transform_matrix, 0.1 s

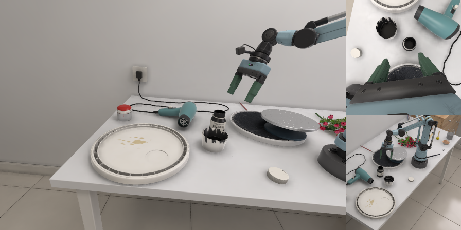R 352 96 916, 14 33 -93, 96 -27 4, 78. Camera 64 701 1085, 67 -63 -40, -66 -75 6
matrix: 0.238 0.962 0.135 0.352 0.905 -0.270 0.329 0.096 0.353 0.044 -0.935 0.916; gripper: 0.078

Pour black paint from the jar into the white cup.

matrix: 0.396 0.900 0.181 0.366 0.837 -0.434 0.333 0.095 0.379 0.019 -0.925 0.883
